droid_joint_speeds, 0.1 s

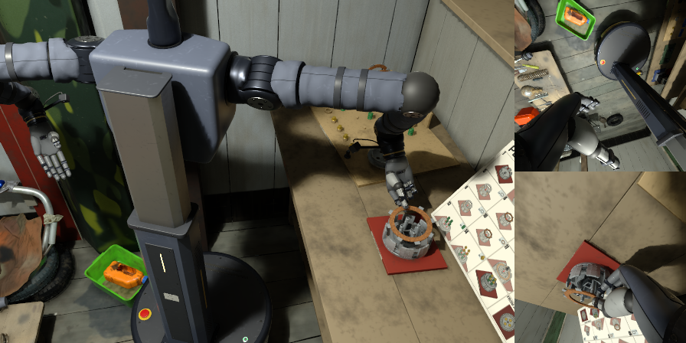R joints 31 99 -81 107 67 -85 2, 90 -609 895, -91 -40 -13, 19 -13 -97, 0, tips 16 40 124, 17 54 125, 7 45 62, -10 43 56, -22 41 51. L joints 75 122 -126 118 106 -81 37, 11 377 912, -63 -77 -9, -1 -11 99, 96, tips 15 12 123, 21 -106 124, 4 -106 125, -13 -107 122, -28 -104 102. Torso joints 731. Base. Camera -802 -437 1798, 70 19 -69, 25 -97 -1

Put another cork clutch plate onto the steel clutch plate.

[-0.08, -0.19, -0.07, -0.16, -0.07, 0.11, 0.09, 1.00, 0.000, 0.000, 0.000, 0.000, 0.000, 0.000, 0.000, 0.000, 0.000, 0.000, 0.000, 0.000, 0.000, 0.000, 0.000, 0.00, 0.00, -0.01, -0.01, 0.00, 0.00, -0.02, 0.00, 0.000, 0.000, 0.000, 0.000, 0.000, 0.000, 0.000, 0.000, 0.000, 0.000, 0.000, 0.000, 0.000, 0.000, 0.000, 0.000, 0.000, 0.000, 0.00]
